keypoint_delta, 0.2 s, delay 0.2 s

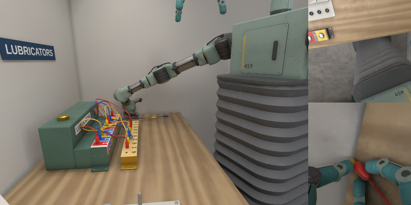R -155 366 1216, 22 71 67, -23 71 -67, 21, tips 0 -19 147, 16 8 146, -16 8 146. L 116 -134 555, 0 100 0, -40 0 91, 142, tips 0 82 147, 71 -41 147, -71 -41 147. Base. Camera 384, -1 23 97, 100 3 0

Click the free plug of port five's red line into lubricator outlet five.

R500501501497513488504490510t500502500i487493496m513494497 L500500501 B500500500
